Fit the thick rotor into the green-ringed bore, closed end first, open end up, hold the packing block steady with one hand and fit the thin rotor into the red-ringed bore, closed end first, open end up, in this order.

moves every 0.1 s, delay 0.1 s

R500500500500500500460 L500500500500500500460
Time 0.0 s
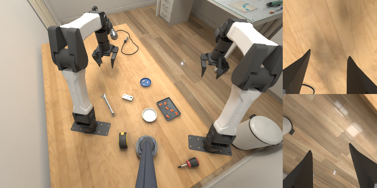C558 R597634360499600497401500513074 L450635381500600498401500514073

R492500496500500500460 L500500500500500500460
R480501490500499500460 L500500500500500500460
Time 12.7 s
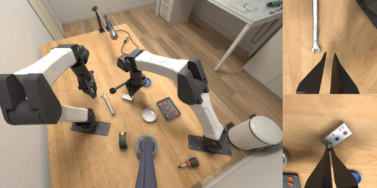C558 R485650339493600500429495571006 L441641334505600501408505460016

R502508500
hold
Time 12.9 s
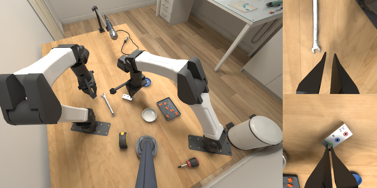C558 R485651339493600500429495571006 L441641334505600501408505460016

R502505500499500499500
hold
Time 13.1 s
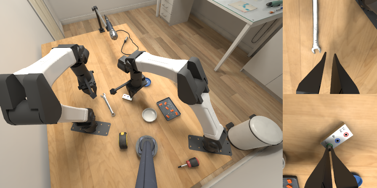C558 R485651338493600500429495570006 L441641334505600501408505460016

hold
R503508498499500498500
R505513497499500497500
R509519497498501495500
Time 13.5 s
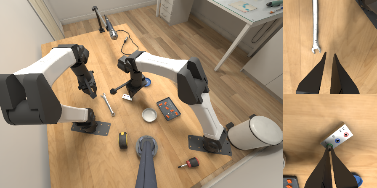C558 R485652338493600500429495570006 L441641334505600501408505460016

R511523496497500494500
R511522496497500494500
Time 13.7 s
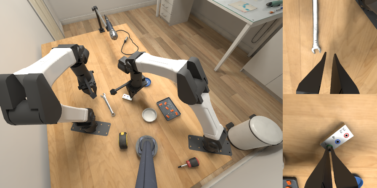C558 R485653338493600500429495570006 L441641334505600501408505460016

R510522494
hold
hold
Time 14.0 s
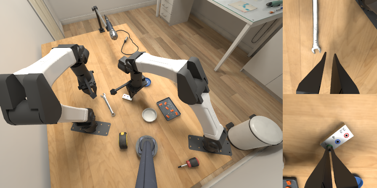C558 R485653338493600501429494570006 L441641334505600501408505460016

R506513496498500496500
R503505497499500498510
R503503498500500498509
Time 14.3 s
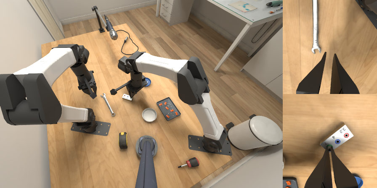C558 R485652338492600500429494570010 L441641334505600501408505460016

hold
hold
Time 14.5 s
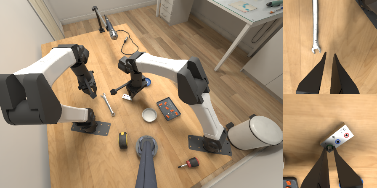C558 R485652338493600501429494570015 L441641334505600501408505460016

R502502498499500499500
R502496498
R501489498
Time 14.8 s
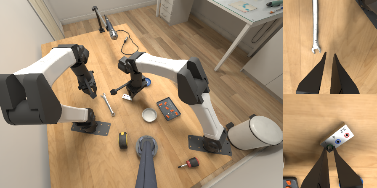C558 R486652338493600500429495570015 L441641334505600501408505460016

R500481500500500500500
R499476500501500501500
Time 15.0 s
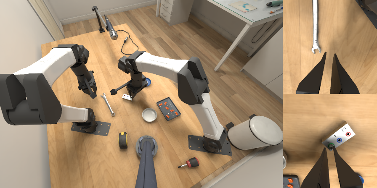C558 R486650338494600500429496571015 L441641334505600501408505460016

R499476500
R499479500
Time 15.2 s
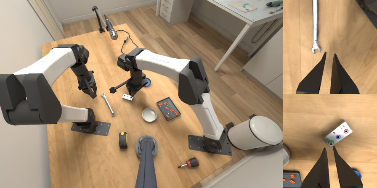C558 R486646338494600500429495571015 L441641334505600501408505460016

R499485500
hold
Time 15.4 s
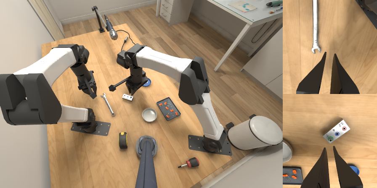C558 R486641338493600501429495571015 L441641334505600501408505460016

hold
hold
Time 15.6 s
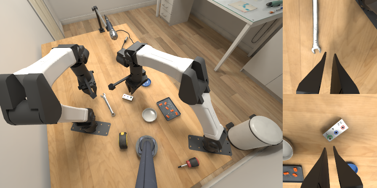C558 R486641338493600501429495570015 L441641334505600501408505460016

R505499487500496500500 L508503504501506499493
R510499475500492500500 L518505508502513499500
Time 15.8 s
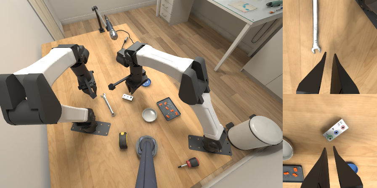C558 R487641335493600500427495568015 L443641335505600502406506465008

R514498467500487500500 L527506512503520498500
R514496465501482500500 L532505514504525497500
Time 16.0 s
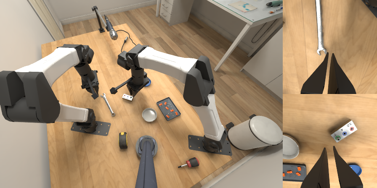C558 R489641330494600500422495563015 L447642336506600502403507475008

R514496462501480500500 L535505517504529496500
R514496462501481500500 L536505517505532496500
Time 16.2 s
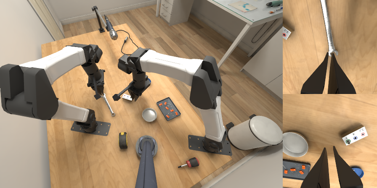C558 R492641323494600500415495552015 L454643339510599504401510495008

R513497466501484500500 L536506517505532496500
R511498472501487500500 L535506516505532496500
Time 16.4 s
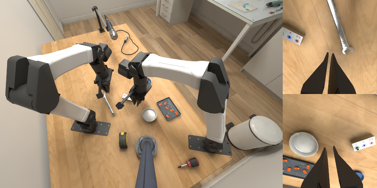C558 R495640314494600499408495539015 L463645344514599505404513523008

R509498477500491500500 L534506515504532496500
R508498483500494500500 L532506513504533496500
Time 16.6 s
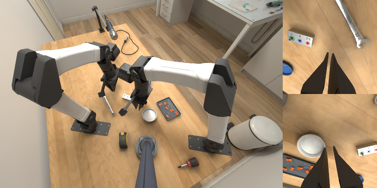C558 R497640311495600499407495535015 L468646346517598504409514539008

R505498490 L532505513505533495500
L532504513505532495500
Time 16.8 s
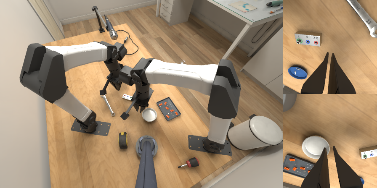C558 R498640309495600499406496533015 L474647348521598503421515559008

L532504514505532495500
L531504514505533496500
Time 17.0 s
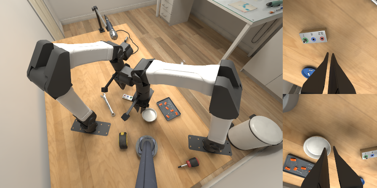C558 R498640309495600499406496533015 L480648351525597501436515575008

L530504514505533496500
L530504513505533496500
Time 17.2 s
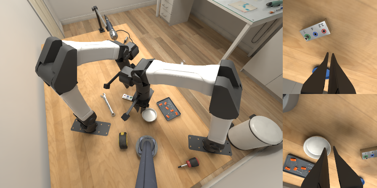C558 R498640309495600498406496533015 L486648354527596498455514588008

L529505512505532495500
L529505512505533495500
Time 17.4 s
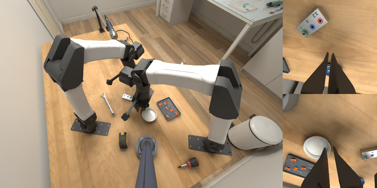C558 R498640309495600498406496533015 L491649356529596496476512596008

L528505512504533496500
L527506511504532496500
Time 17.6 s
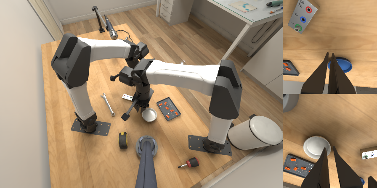C558 R498640309495600498406496533015 L498650359531595491505508600008

L526506511504531496500
L524506511504530496500
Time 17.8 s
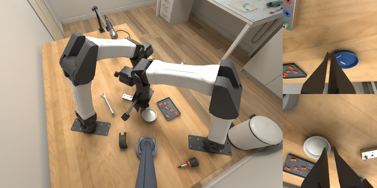C558 R498640309495600498406496533015 L503652362531594487526505596008

L520505510504527496500
L516505507503522497500
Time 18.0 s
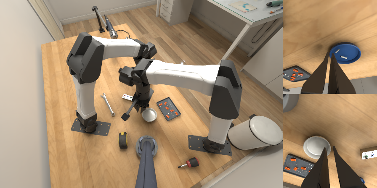C558 R498640309495600498406496533015 L506652363531594485539502592008

L512505505502514499500
L510506504501507499500
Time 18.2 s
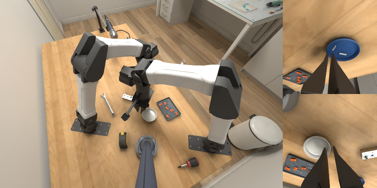C558 R498640309495600498406496533015 L508653364530594483549500587008

L506504502500503500500
hold
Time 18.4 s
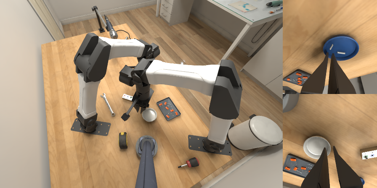C558 R498640309495600498406496533015 L510654365530594482551500586008

hold
hold
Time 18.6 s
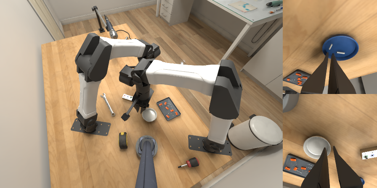C558 R498640309495600498406496533015 L510654365530594482551500586008

L499503501500495500500
L497505502499491501500
L497507500499492501500
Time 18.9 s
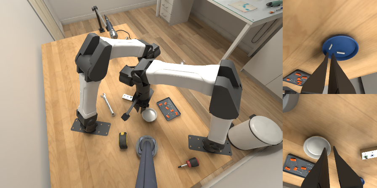C558 R498640309495600498406496533015 L509655365531594484547500588008

L497506500500495500500
hold
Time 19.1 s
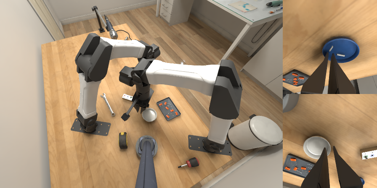C558 R498640309495600498406496533015 L509656365531594484543501590008

L498502501
hold
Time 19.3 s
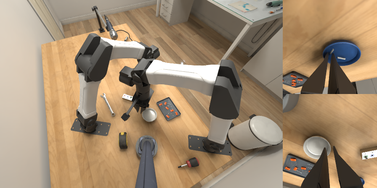C558 R498640309495600498406496533015 L509657365531594484542501591008

hold
L501501500
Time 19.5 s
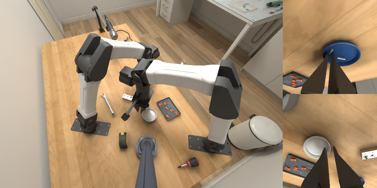C558 R498640309495600498406496533015 L509657365531594485542501591008

L502502498501500500500
L501502499
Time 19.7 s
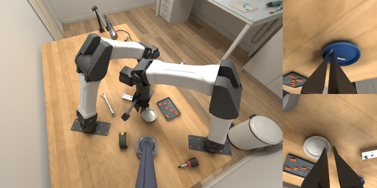C558 R498640309495600498406496533015 L509658365531594485542500591008

hold
hold
L500502499
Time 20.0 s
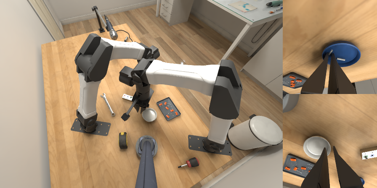C558 R498640309495600498406496533015 L509658365531594485542500591008

L500503499500500500493
hold
hold
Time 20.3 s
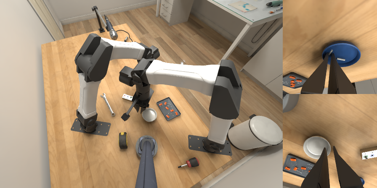C558 R498640309495600498406496533015 L509658365532594485542500591002

hold
R501498500501499502497 L499502499
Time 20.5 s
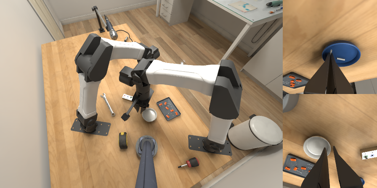C558 R498640309495600498406496533015 L509658365532594485542500591002

R506492503504496505500 L499499499
R512485506506492509500 L498494499501502500500
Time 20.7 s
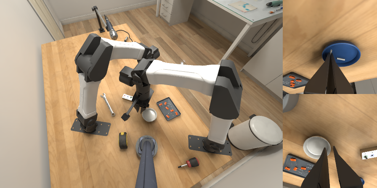C558 R498639309494600499406494532012 L509657365532594485542500591002

R520482512508487512500 L493486501504505500500
R527484516510484514500 L489477503508509500500
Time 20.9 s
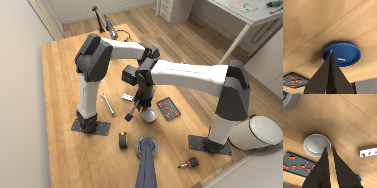C558 R501636310486599503404486525012 L508657365531594486543500590002

R531490518509482513500 L482469505513514501500
R531495520506482512500 L475465505516519503500
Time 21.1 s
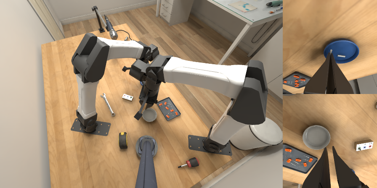C558 R509633315474596509404474510012 L505650366530595491552492585002

R529499522503482511500 L468465502518522505500
R527500523502483511500 L466470496517524506500
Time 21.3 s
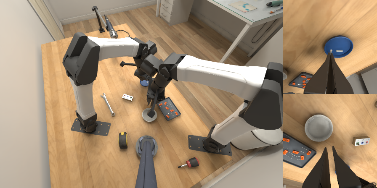C558 R513633319468594508405468500012 L501644367527596497562485577002

R529497524502484513500 L468480487515524509500
R532494526503484514500 L472491478514523512500
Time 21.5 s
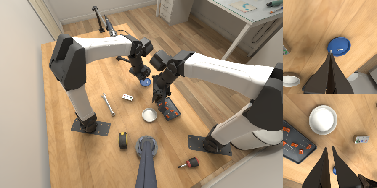C558 R518633323460592505409461489012 L495639366523597504575480563002

R533489523506484513500 L482504471511518513500
R530486518510482512500 L494514465508514514500
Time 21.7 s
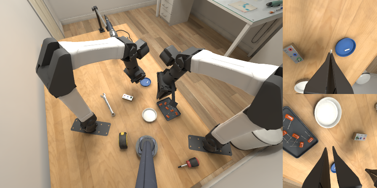C558 R525632329451587502415453478012 L489638361515598511585482550002

R527485513513479508500 L506520464507509514500
R522487508515476505500 L514520464509506515500
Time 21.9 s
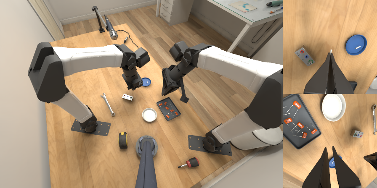C558 R531629332445583501422449463012 L489641354507599514590488541002

R516490504515474501500 L522517467513505514500
R511493501515473498500 L528514470516506512500
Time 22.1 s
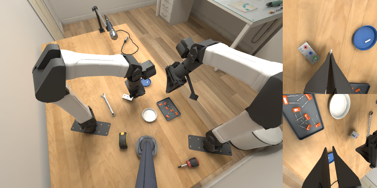C558 R535627333443582500431452445012 L493645347498598521593494537002

R506495501513472495500 L532509473519508510500
R502498499511471493500 L538503475522510507500
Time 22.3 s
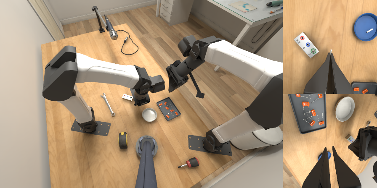C558 R537626333445583498442460429012 L499647341491594532594498533002

R498502498509471493500 L543497476524513505500
R496504498507472493500 L547493476525516504500
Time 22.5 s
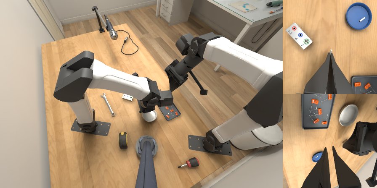C558 R537626333450586494456468416012 L507648336490588547597497525002

R495506499505476493500 L549492479524517504500
R495506499504481494500 L547493484522517504500
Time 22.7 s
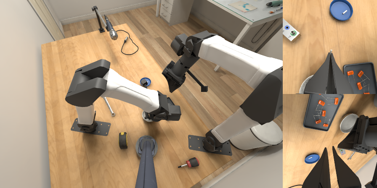C558 R536627333457589488474475407012 L519645331496576565599497510002

R496506498503487495500 L542494490519515505500
R497505499501492497500 L536495495516512506500
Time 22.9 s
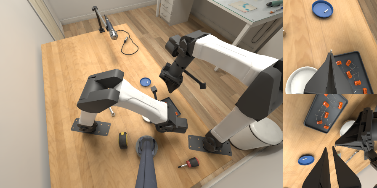C558 R535628332461591486483477404012 L527644329501566575600499499002

R498505499500496498500 L529495498512508505500
R499504500500498499500 L522496501508506504500
